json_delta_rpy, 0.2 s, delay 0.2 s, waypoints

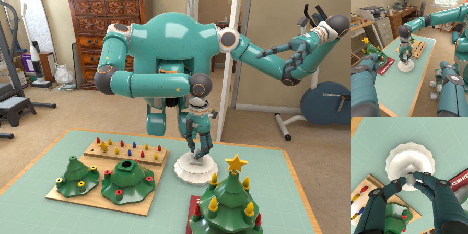R 510 44 83, 0 1 -100, 81 59 0, 12, tips 0 -15 146, 12 15 147, -12 14 146. L 428 290 365, 19 -89 -41, -98 -19 -4, 126, tips 0 75 145, 12 -74 147, -12 -74 147. Base. Camera 1129 -82 553, -87 8 -48, 8 100 1

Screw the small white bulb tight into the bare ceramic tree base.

{"right": {"position": {"x": 0.3, "y": 3.2, "z": 0.0}, "rotation": {"roll": -0.2, "pitch": 0.6, "yaw": -47.8}, "grip": 0.00, "thumb": {"thumb_x": 0.0, "thumb_y": 10.6, "thumb_z": -4.3}, "index": {"index_x": 0.0, "index_y": -8.3, "index_z": -2.5}, "middle": {"middle_x": 0.0, "middle_y": -6.4, "middle_z": -2.2}}, "left": {"position": {"x": -0.1, "y": 0.4, "z": -0.1}, "rotation": {"roll": 0.0, "pitch": 0.1, "yaw": 0.1}}}
